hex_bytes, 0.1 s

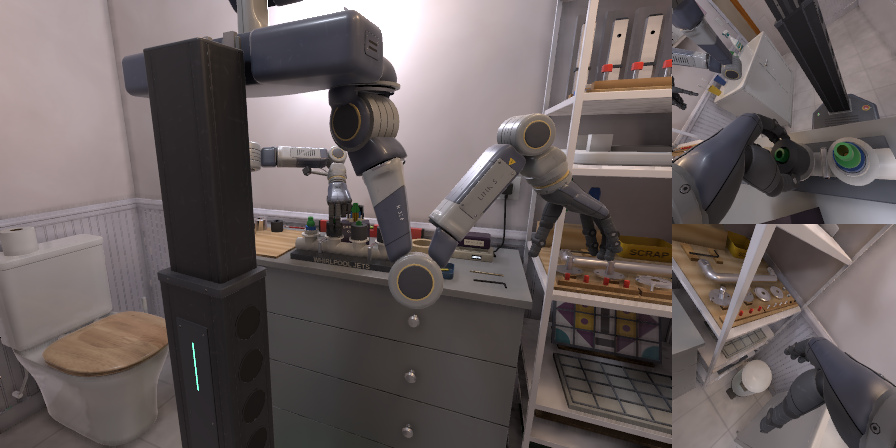R 424 200 603, -1 100 0, 100 1 2, 96, tips 15 -12 123, 21 106 124, 4 106 125, -13 107 122, -28 104 102. L -7 266 1088, 1 100 0, -6 1 100, 47, tips 16 -15 124, 24 -76 125, 6 -76 125, -10 -43 56, -22 -42 51. Base. Camera 388, 0 24 97, 100 1 0

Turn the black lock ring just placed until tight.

8008008008008008000008008008008008008008008008008008008008008008008048017FD7FD8067CC7977FF8117FF7FC7EC7FE8017F1800800800800800800800800800800
